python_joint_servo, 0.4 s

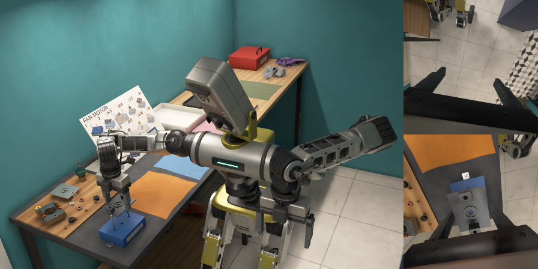R joints 39 80 -18 129 -82 112 -134, 301 -339 132, 0 0 -100, 1 100 0, 78. L joints -16 134 36 107 134 -89 36, 364 270 265, 0 0 -100, 0 100 0, 110. Torso joints 358. Base. Camera 1102 480 970, -76 -44 -47, -47 88 -7
right.servo_j([0.689, 1.401, -0.307, 2.254, -1.424, 1.956, -2.341])
right.gripper.move(0.078)
left.servo_j([-0.273, 2.334, 0.623, 1.862, 2.334, -1.558, 0.637])
left.gripper.move(0.110)
torso.move(0.358)
base.move(0.000, 0.000, 0.000)

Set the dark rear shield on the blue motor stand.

right.servo_j([0.664, 1.430, -0.326, 2.263, -1.437, 1.907, -2.352])
right.gripper.move(0.069)
left.servo_j([-0.275, 2.330, 0.619, 1.871, 2.328, -1.550, 0.640])
torso.move(0.361)
